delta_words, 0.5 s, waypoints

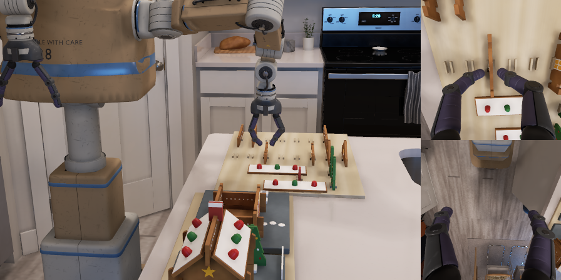R -440 314 1310, 0 100 0, 99 0 -13, 126, tips 0 -74 146, 0 74 147. L 162 541 1667, 2 99 14, 99 0 -14, 21, tips 0 19 146, 0 -18 146. Base. Camera 604, -1 30 95, 100 2 0

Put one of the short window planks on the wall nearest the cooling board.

R right 0 tipaway 0 L down 20 tipaway 0 open 1t500500500i500499500 B500500500
